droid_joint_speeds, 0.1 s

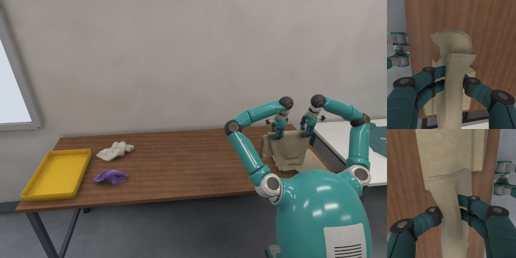R joints 155 62 -64 105 121 -111 -93, 400 -92 1095, 21 0 -98, -98 1 -21, 7, tips 0 -11 142, 12 12 146, -12 13 146. L joints 160 62 -71 105 -58 107 84, 400 84 1095, 21 -1 -98, 98 -1 21, 11, tips 0 16 144, 12 -12 145, -12 -12 145. Torso joints 299. Base. Camera -741 707 1877, 85 -11 -52, -13 -99 0

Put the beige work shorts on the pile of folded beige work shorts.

[0.01, 0.00, 0.00, 0.01, 0.01, 0.00, 0.01, 1.00, 0.000, 0.000, 0.000, 0.000, 0.000, 0.000, 0.000, 0.000, 0.000, 0.01, 0.00, 0.00, 0.01, 0.01, 0.00, 0.01, 1.00, 0.000, 0.000, 0.000, 0.000, 0.000, 0.000, 0.000, 0.000, 0.000, 0.000, -0.005, -0.124, 0.01]
